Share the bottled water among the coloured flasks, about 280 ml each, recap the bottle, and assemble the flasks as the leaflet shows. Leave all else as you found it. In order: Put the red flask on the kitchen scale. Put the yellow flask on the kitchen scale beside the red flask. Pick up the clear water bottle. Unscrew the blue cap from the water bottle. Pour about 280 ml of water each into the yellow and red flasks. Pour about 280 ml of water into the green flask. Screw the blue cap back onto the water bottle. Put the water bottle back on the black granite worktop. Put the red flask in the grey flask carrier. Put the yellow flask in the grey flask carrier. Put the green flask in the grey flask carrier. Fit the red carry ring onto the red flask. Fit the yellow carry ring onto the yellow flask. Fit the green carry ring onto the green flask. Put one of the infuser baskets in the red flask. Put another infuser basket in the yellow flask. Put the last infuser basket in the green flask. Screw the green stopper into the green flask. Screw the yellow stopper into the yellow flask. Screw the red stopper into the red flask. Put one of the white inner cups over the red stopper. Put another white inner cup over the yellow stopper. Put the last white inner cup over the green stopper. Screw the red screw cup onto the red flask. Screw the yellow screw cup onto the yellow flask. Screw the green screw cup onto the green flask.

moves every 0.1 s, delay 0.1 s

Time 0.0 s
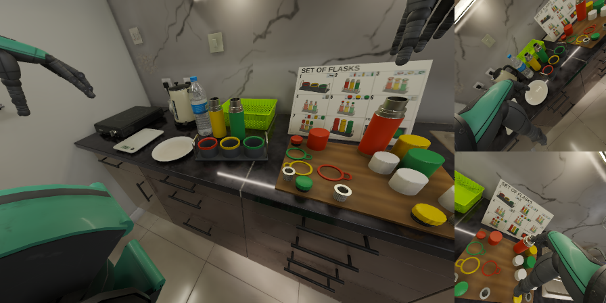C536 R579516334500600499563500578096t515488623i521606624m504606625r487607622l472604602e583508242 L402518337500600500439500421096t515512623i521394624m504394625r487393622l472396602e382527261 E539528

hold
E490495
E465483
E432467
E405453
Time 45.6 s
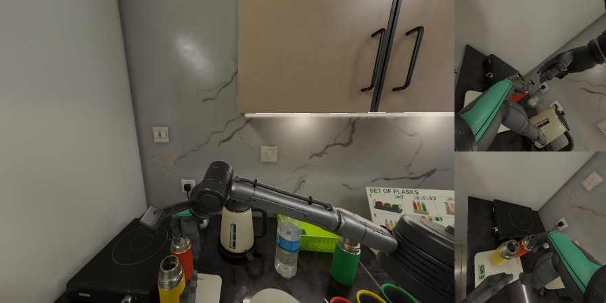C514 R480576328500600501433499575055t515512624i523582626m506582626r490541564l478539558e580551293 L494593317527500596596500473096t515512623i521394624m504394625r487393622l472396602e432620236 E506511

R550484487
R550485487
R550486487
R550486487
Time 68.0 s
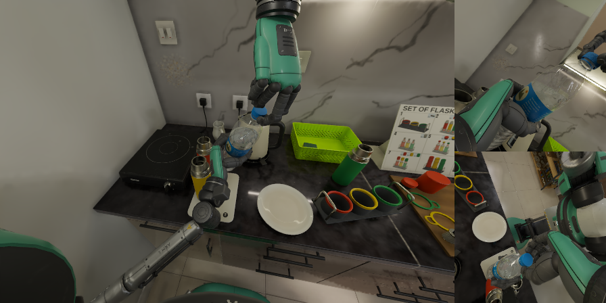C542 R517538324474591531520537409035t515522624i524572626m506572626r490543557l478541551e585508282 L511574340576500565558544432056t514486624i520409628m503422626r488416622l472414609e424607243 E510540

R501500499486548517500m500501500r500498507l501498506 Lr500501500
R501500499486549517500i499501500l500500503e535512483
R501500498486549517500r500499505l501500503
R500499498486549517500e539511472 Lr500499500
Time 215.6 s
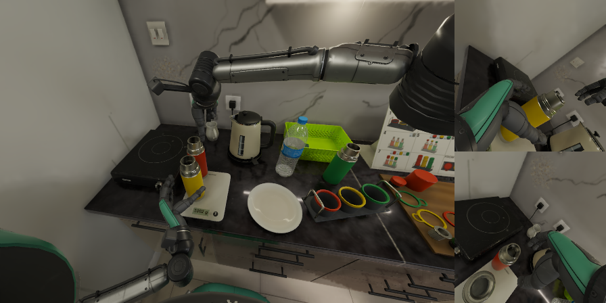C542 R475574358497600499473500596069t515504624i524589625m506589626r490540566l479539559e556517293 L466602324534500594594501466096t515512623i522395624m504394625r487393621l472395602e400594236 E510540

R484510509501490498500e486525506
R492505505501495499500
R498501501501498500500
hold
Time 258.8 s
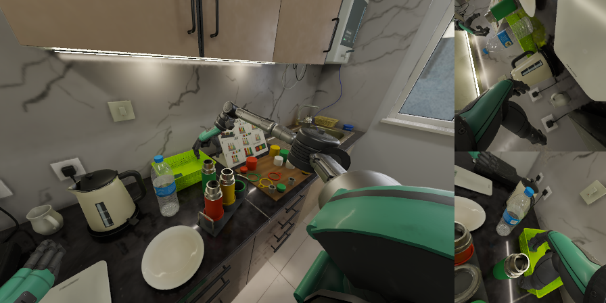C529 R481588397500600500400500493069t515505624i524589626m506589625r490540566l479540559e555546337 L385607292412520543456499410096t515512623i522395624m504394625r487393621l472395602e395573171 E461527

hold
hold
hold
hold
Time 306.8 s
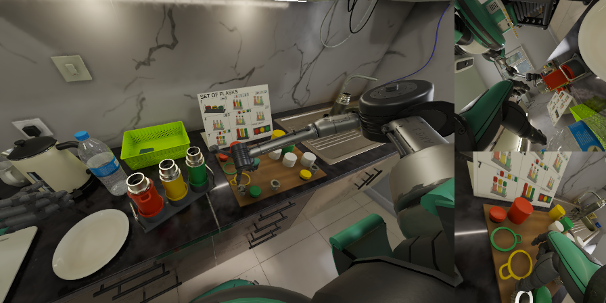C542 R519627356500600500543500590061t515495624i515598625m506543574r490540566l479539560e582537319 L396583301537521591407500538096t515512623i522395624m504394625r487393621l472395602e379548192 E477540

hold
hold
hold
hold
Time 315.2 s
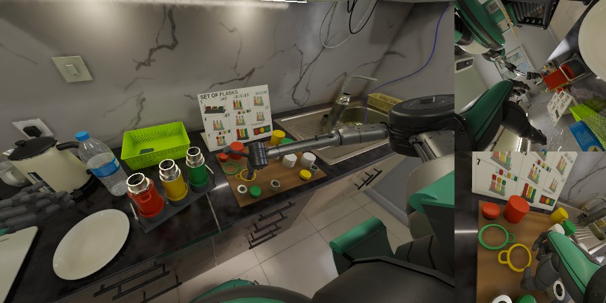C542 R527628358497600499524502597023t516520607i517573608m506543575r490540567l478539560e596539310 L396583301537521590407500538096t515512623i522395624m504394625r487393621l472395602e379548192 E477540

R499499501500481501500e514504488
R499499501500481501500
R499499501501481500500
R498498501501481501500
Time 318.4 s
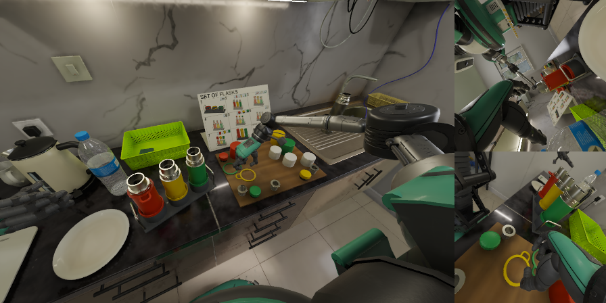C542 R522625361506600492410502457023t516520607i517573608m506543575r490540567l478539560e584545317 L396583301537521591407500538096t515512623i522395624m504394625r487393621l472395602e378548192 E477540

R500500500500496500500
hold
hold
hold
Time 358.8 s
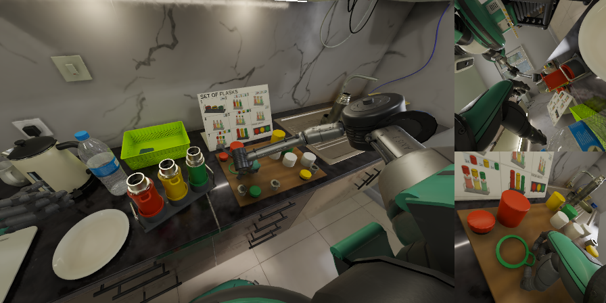C542 R522638365492599506561500579023t516520606i517574608m506544575r490540566l479539560e577543321 L396582301537521590407500538096t515512623i522395624m504394625r487393621l472395602e379548192 E477540

hold
R500500500t501504500i501496500
R500501500t501510500i501491500
Rt501512500i501488500
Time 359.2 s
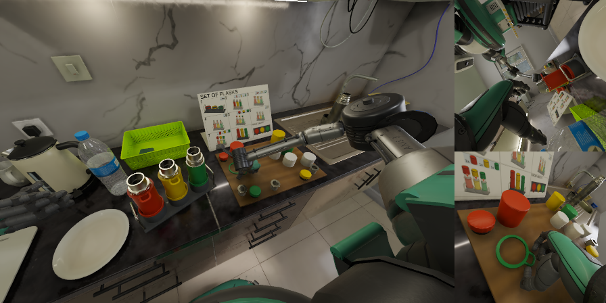C542 R522638365492599506561500579021t517522606i517572608m506544575r490540566l479539560e577543321 L396582301537521590407500538096t515512623i522395624m504394625r487393621l472395602e379548192 E477540

Ri500495500
Rt500499500i500499499
R500500500t500498498i501497498m500500498r500500498l500500498
R500497500t500500497i501493497m500500497r500500497l501500497
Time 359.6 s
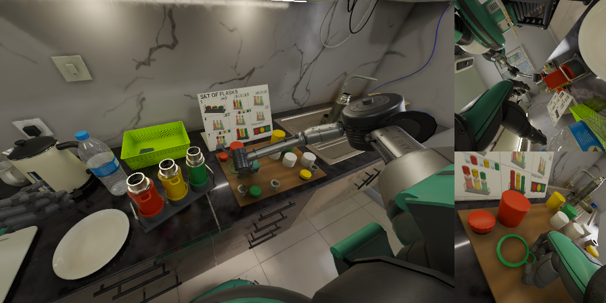C542 R521638365492599506561500579014t517527607i517568608m506544575r490540566l479539560e577543321 L396582301537521591407500538096t515512623i522395624m504394625r487393621l472395602e379548192 E477540

R500493500t500503498m500500497
R500489500t500507498i501493498m500500497r500500497l501501497
R500484500m500500497r500500497
R500470500m500500497l500500498
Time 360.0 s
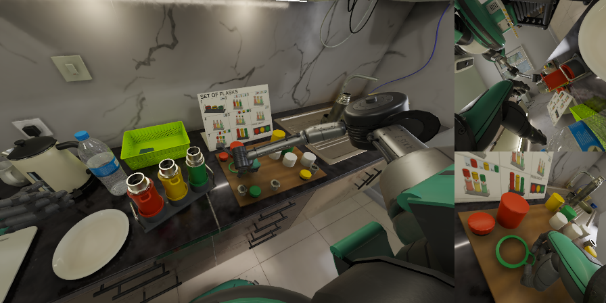C542 R521635365492599506561500579015t518525607i517566608m506544571r490540563l479540556e579541320 L396582301537521590407500538096t515512623i522395624m504394625r487393621l472395602e379548192 E477540

R500456500500501500500m500500497r500500497l500500498
R500448500
R499446499500502500500m500500497r500500497l500501498e511479494
R493447496500503500500e504479497
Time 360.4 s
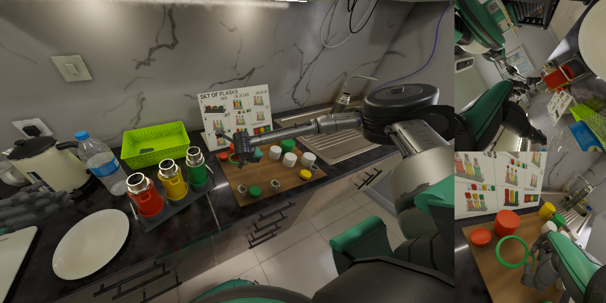C542 R521616365492599507562500579014t517526607i517567608m506544567r490540560l479540554e585534317 L396582301537521590407500538096t515512623i522395624m504394625r487393621l472395602e379548192 E477540

R485450492500503500500m500500497r500501498l500501498e496481501
R475458485499504499500e484485506
R466464480499505500500e473486510
R460472477500505500500m500501498r499501499l500501499e465488512
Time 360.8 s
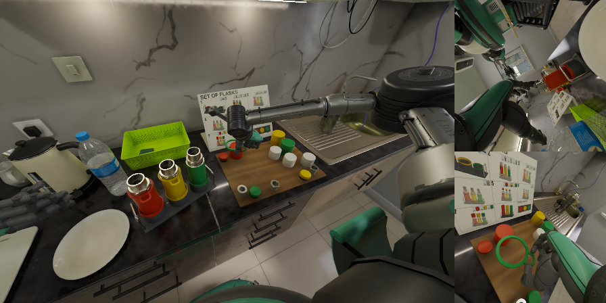C542 R513597361492599507566500575014t517526607i517567608m506544564r491541558l478541552e579527319 L396583301537521590407500538096t515512623i522395624m504394625r487393621l472395602e378548192 E477540

R457476475500505500500e459490512
R456479474500505500500e456490510
R456483473499505500500r500501499e453484506
R456488473499505500500e449478501
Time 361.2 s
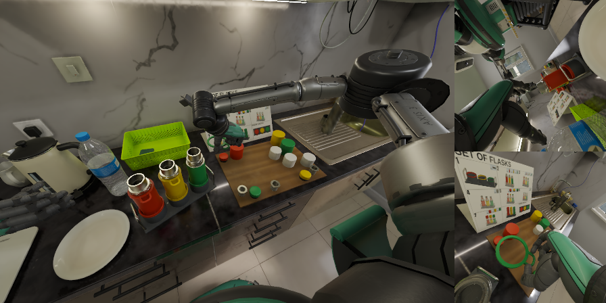C542 R495587350493599508572500570015t517526607i517567608m506545563r490541557l478542551e561522323 L396583301537521590407500538096t515512623i522395624m504394625r487393621l472395602e379548192 E477540

R458490475500505500500e450472495
R470500482500504500500e462477493
R484508490
R495507496
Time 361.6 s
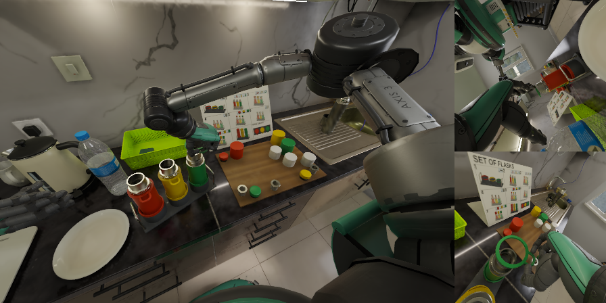C542 R480585341494599508576499565015t517526607i517567608m506545563r490542556l478542551e545513322 L396583301537521591407500538096t515512623i522395624m504394625r487393621l472395602e379548192 E477540

hold
hold
hold
hold
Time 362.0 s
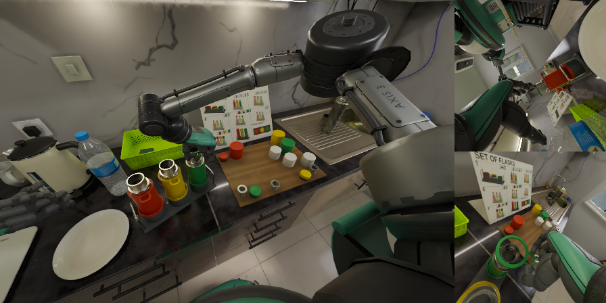C542 R479586340493599508576500565015t517526607i517567608m506545563r490542556l478542551e544514321 L396582301537521590407500538096t515512623i522395624m504394625r487393621l472395602e378548192 E477540

hold
R500500500
hold
hold
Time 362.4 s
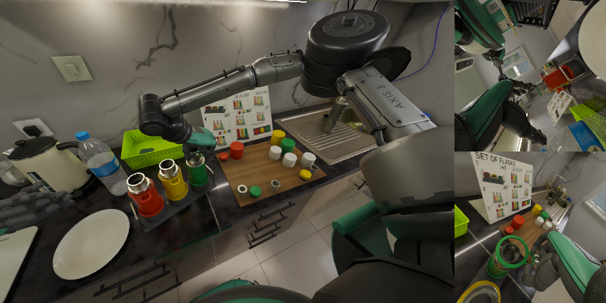C542 R480586340493599508576500565015t517526607i517567608m506545563r490542556l478542551e544514322 L396583301537521590407500538096t515512623i522395624m504394625r487393621l472395602e379548192 E477540

hold
hold
hold
hold
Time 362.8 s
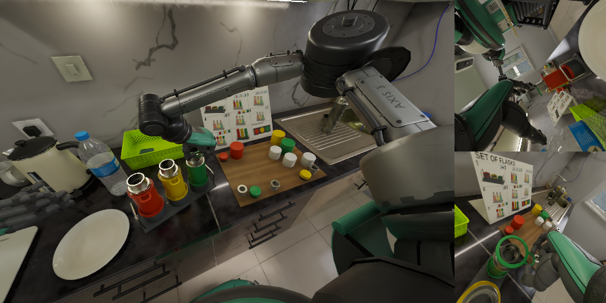C542 R479586340493599508576500565015t517526607i517567608m506545563r490542556l478542551e544514322 L396583301537521590407500538096t515512623i522395624m504394625r487393621l472395602e379548192 E477540

hold
hold
hold
hold
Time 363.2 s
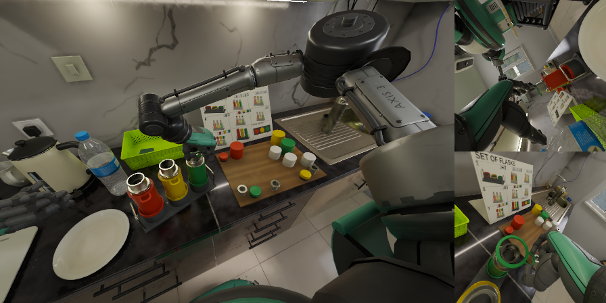C542 R479586340493599508576500565015t517526607i517567608m506545563r490542556l478542551e544514322 L396583301537521590407500538096t515512623i522395624m504394625r487393621l472395602e379548192 E477540

hold
R500502499499501497500
R500506498497501495500
R500511499498500496500
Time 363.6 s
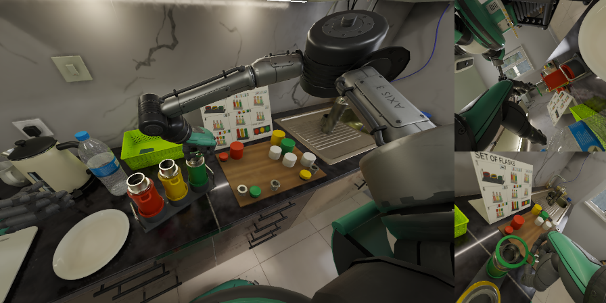C542 R479587340496600507577499564015t517526607i517567608m506545563r490542556l478542551e542515322 L396582301537521590407500538096t515512623i522395624m504394625r487393621l472395602e378548192 E477540

R500514500499500498500
R500514500
R501512500
R500508500
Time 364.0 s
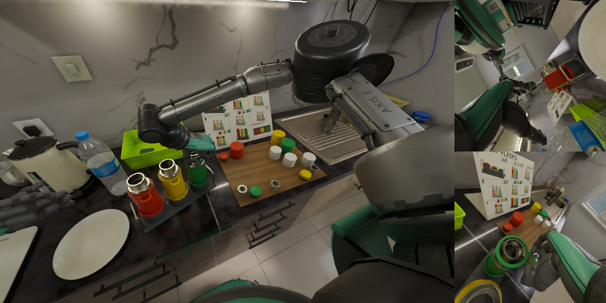C542 R480593340499600505577498564015t517526607i517567608m506545563r490542556l478542551e540518322 L396583301537521590407500538096t515512623i522395624m504394625r487393621l472395602e379548192 E477540

R500506500
R499504500
R499503501t499505497i502492496r500501500
R499503501
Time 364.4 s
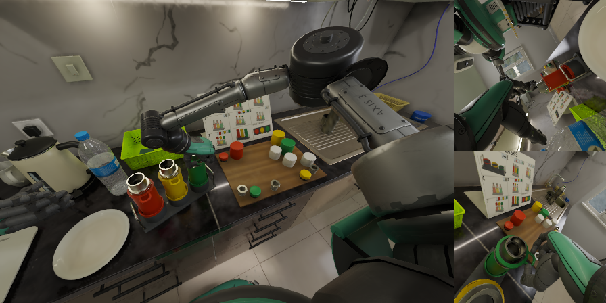C542 R479595340499600505577498564015t517526607i517567608m506545563r490542556l478542551e539519323 L396583301537521590407500538096t515512623i522395624m504394625r487393621l472395602e379548192 E477540

R500504501
R501506500501500501500
R501508499502500501500
R501509499502500502500
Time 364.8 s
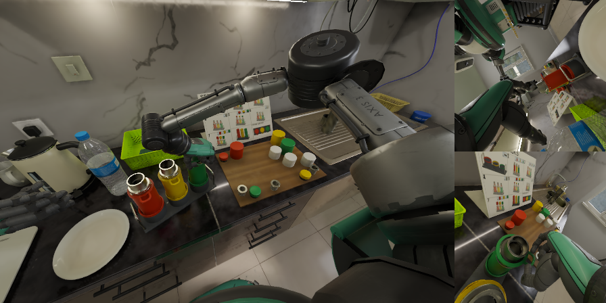C542 R479597340498600506576498564015t517526607i518567608m506545563r490543556l478542551e539520323 L396583301537521590407500538096t515512623i522395624m504394625r487393621l472395602e379548192 E477540

R500509499e499501500
R500506500501500501500
hold
hold
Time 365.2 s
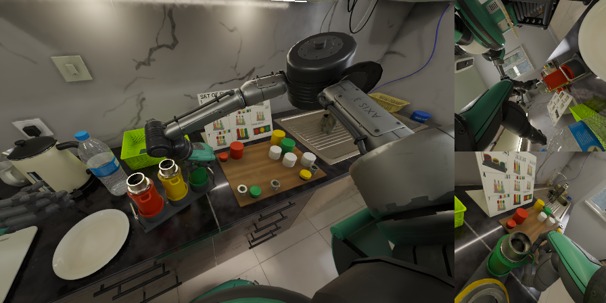C542 R479601340496600508577498564015t517526607i518567608m506545563r490543556l478542551e539520323 L396582301537521590407500538096t515512623i522395624m504394625r487393621l472395602e379548192 E477540

hold
hold
hold
hold
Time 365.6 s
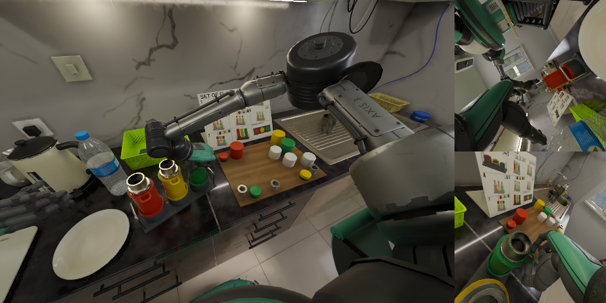C542 R479601340496600508577498564015t517526607i518567608m506545563r490543556l478542551e539520323 L396582301537521590407500538096t515512623i522395624m504394625r487393621l472395602e379548192 E477540

hold
hold
R500499500t499504498i500493497
R500498500t500502499i500497499
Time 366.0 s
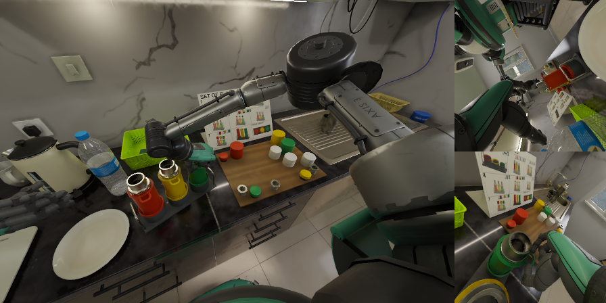C542 R479600340496600508577498564015t517526607i518567608m506545563r490543556l478542551e539520323 L396582301537521590407500538096t515512623i522395624m504394625r487393621l472395602e379548192 E477540

Rt500499500i500501500
hold
Rt500497500i501502500
R500498500t500496500i500505500m500500502r500499501l500499501
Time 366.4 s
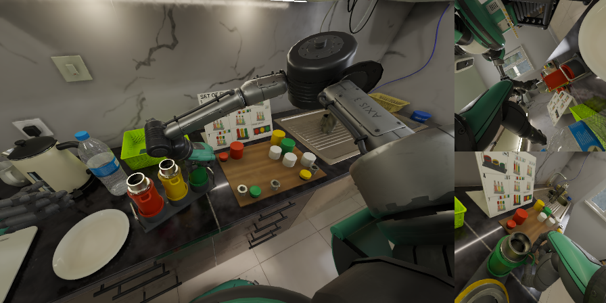C542 R479600340496600508577498564016t517525607i518567608m506545563r490543556l478542551e539520323 L396582301537521590407500538096t515512623i522395624m504394625r487393621l472395602e379548192 E477540

R500491500t499496500i499506500m500499506r500498504l500500503
R501480500r500499503l500499504
R501467500m500500506r500499507l501498506
R500458499m500500506r500499505
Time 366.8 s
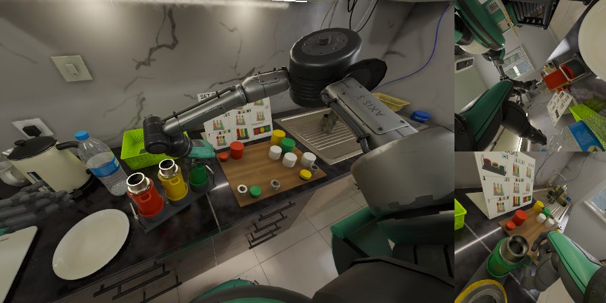C542 R479594340496600508577498564023t516521607i517573608m506544568r490541559l478541554e541517322 L396582301537521590407500538096t515512623i522395624m504394625r487393621l472395602e379548192 E477540

R500463499m500500505r500499505l500499502e505480494
R500474500l500500502e502480493
R500486500r500500502
Rm500500501
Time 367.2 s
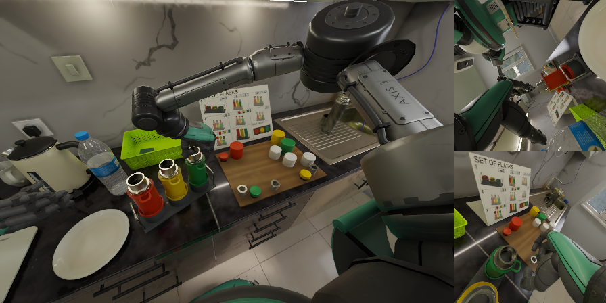C542 R479580340496600508577498564023t516521607i517573608m506544573r490540565l478540558e543509320 L396582301537521590407500538096t515512623i522395624m504394625r487393621l472395602e379548192 E477540

Rl501499501
hold
hold
hold
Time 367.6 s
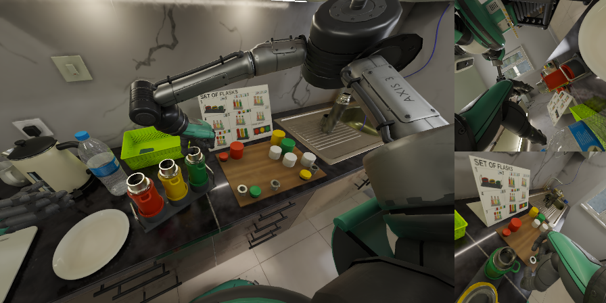C542 R479580340496600508577498564023t516521607i517573608m506544574r490540566l479539560e543509320 L396582301537521590407500538096t515512623i522395624m504394625r487393621l472395602e379548192 E477540

hold
Rt501498503i499503504m500500503
Rt502491512i500512513m499503520
Rt502480517i502524516m498524542
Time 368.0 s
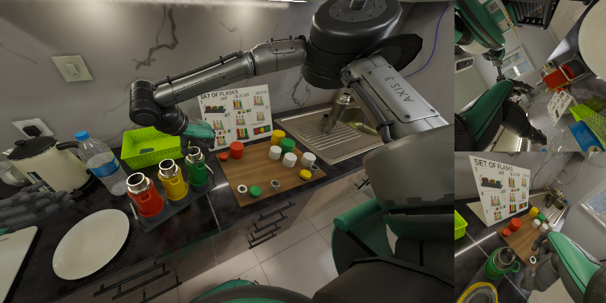C542 R479580340496600508577498564025t516519608i516575611m506543576r490540566l479539560e543509320 L396582301537521590407500538096t515512623i522395624m504394625r487393621l472395602e379548192 E477540

Rt501472513i504524512m499547545
Rt500476505i505516504m501559530
Rt498487500i505505500m502537511
Rt497494499i504504499m502522501
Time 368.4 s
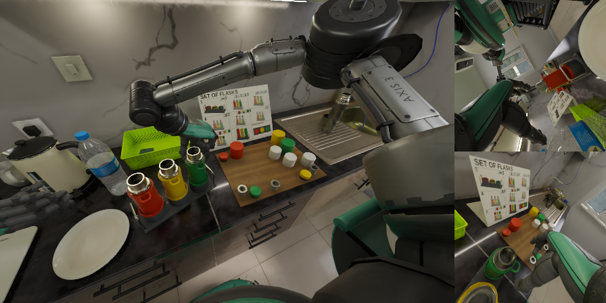C542 R479580340496600508577498564092t518491624i520602625m505594625r490540566l479539560e543510320 L396582301537521590407500538096t515512623i522395624m504394625r487393621l472395602e379548192 E477540

hold
hold
hold
hold
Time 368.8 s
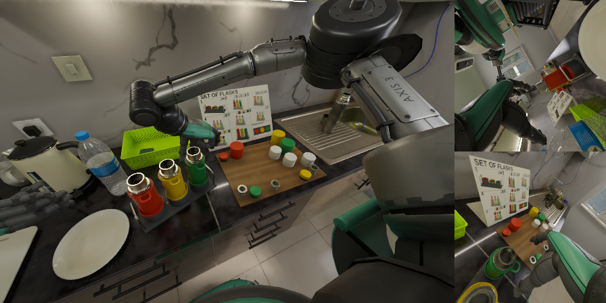C542 R479580340496600508577498564096t515488623i524606624m507606625r490540566l479539560e543510320 L396582301537521590407500538096t515512623i522395624m504394625r487393621l472395602e379548192 E477540

R502505499498496501500t500504501i500496501m500496500
R504512497495492501500t500509501i500490501m500490500
R507519496493488502500t500513501i500489501m500488500
R508522495493486503500t500514500i500488500m500488500
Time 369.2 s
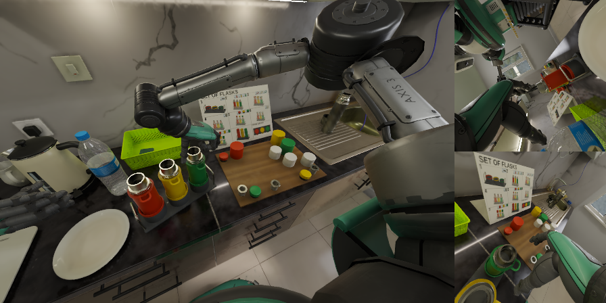C542 R480584339495600503571502570091t515494624i523599626m507600625r490540566l479539560e547512321 L396582301537521590407500538096t515512623i522395624m504394625r487393621l472395602e379548192 E477540

R509523496493485504500t500513500i500489500m500488500
R511524496493486505500t500503500i500499500m500498500e525508502
R514525496494487505500t500508500i500496500m500495500r500500499l500500499
R517526496496489506500t500503500i500497500m500496500r499500500l500501500
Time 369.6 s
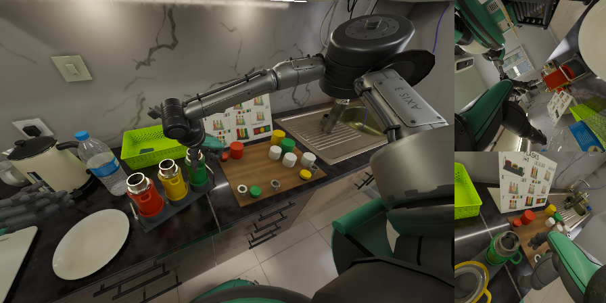C542 R484594337489599491554514583069t515506624i523589626m507589625r490540566l479539560e558516322 L396582301537521590407500538096t515512623i522395624m504394625r487393621l472395602e379548192 E477540

R521527498498491505500t500505500i500498500m500498500
R524527500499494503500t500508500i500497500m500496500r500500498l500500499
R525525501501496502500t500501500i500501500m500499500r501500500l500499500
R526523502503498500500t500504500i500497500m500497500l500500499
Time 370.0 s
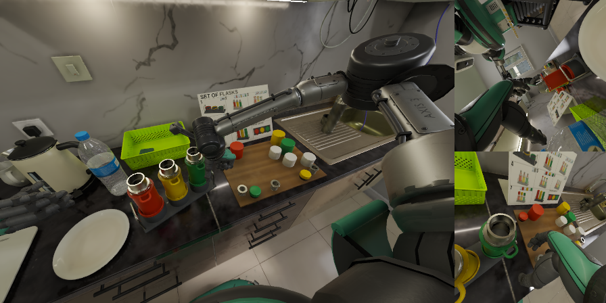C542 R493606336485598486543519588058t515513624i523586626m507585625r490540565l479539559e570522322 L396583301537521590407500538096t515512623i522395624m504394625r487393621l472395602e378548192 E477540

R526521502504500498500t500496500i500499500m500499500r500500501l500500501
R527520502505501496500i500498500e515516498
R531520502506501493500e516522497
R534520502507502491500e514521497
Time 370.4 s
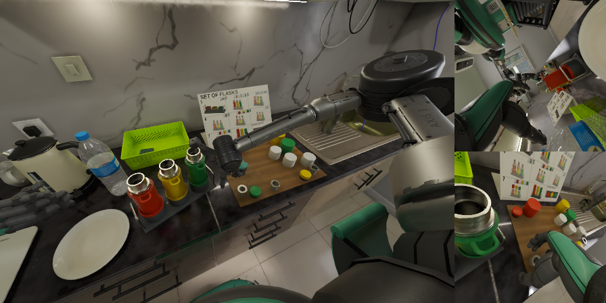C542 R505615337489599492543512590058t515511624i523584626m507584625r490540566l478539560e577529320 L396583301537521590407500538096t515512623i522395624m504394625r487393621l472395602e379548192 E477540

R529518501505502492500e511520497
R519509501504502494500e509516497
R510504500
R503502500501500498500
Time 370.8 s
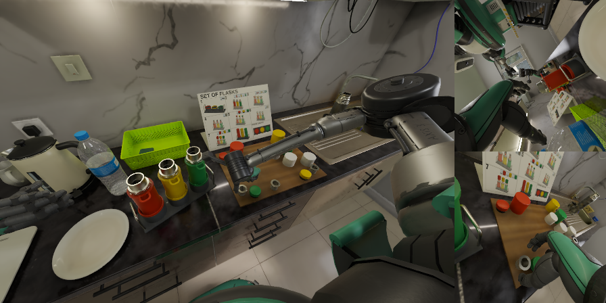C542 R516621338499600499546501589059t515510624i523584626m507584625r490540566l478539560e581535319 L396582301537521591407500538096t515512623i522395624m504394625r487393621l472395602e378548192 E477540

hold
hold
hold
hold
